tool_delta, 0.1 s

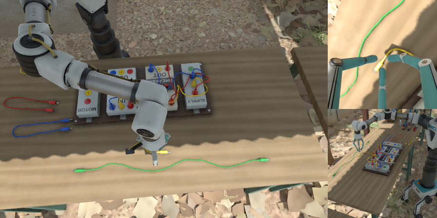R -47 820 228, 0 100 0, -9 0 100, 25, tips 0 -19 199, 16 10 200, -17 9 200. Base. Camera 876, -2 90 44, 100 2 0

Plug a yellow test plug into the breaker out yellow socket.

R497502503500500500501t500500500i500499500m501501500 B500500500
